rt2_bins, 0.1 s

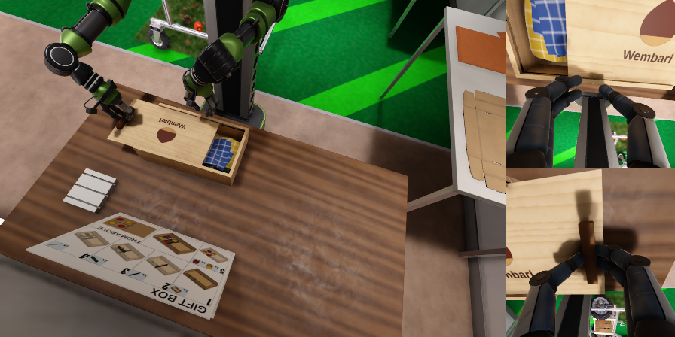R 548 -169 99, -1 7 -100, 5 -100 -7, 11, tips 0 -15 144, 12 13 145, -12 13 146. L 452 109 164, 0 0 -100, 5 -100 0, 23, tips 0 21 145, 12 -20 147, -12 -20 147. Base. Camera 895 403 813, -41 -8 -91, -33 94 7

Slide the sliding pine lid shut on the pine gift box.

0 128 130 129 128 128 128 254 128 128 128 128 128 128 128 128 128 128 128 128 128 128 128 207 128 128 128 128 128 128 128 128 128 128 128 128
